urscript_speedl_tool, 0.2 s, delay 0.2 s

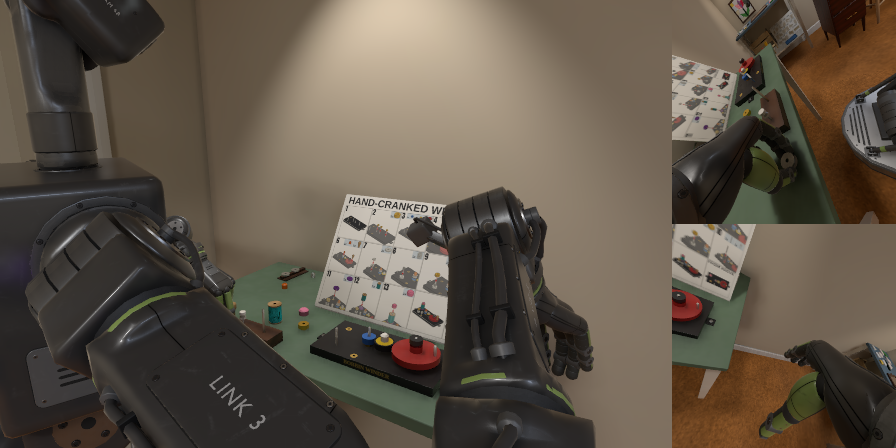R 213 296 440, -1 100 0, 84 1 54, 96, tips 15 -12 123, 21 106 124, 4 106 125, -13 107 122, -28 104 102. L -283 449 892, 0 100 0, -90 0 44, 17, tips 15 -29 124, 24 -60 125, 6 -61 125, -10 -40 60, -21 -40 54. Base. Camera 1264, 0 24 97, 100 1 0

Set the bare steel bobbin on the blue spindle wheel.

speedl(in_tool([0.000, 0.000, 0.000, 0.00, 0.00, 0.00]), a=5) # right
rq_move(0) # right
set_thumb([0.000, 0.000, 0.000]) # right
set_index([0.000, 0.000, 0.000]) # right
set_middle([0.000, 0.000, 0.000]) # right
set_ring([0.000, 0.000, 0.000]) # right
set_little([0.000, 0.000, 0.000]) # right
speedl(in_tool([-0.002, 0.001, -0.149, 0.00, 0.00, 0.00]), a=5) # left
rq_move(248) # left
set_thumb([0.000, 0.000, 0.000]) # left
set_index([0.000, 0.000, 0.000]) # left
set_middle([0.000, 0.000, 0.000]) # left
set_ring([0.000, 0.000, 0.000]) # left
set_little([0.000, 0.000, 0.000]) # left
set_base([0.000, 0.000, 0.00])
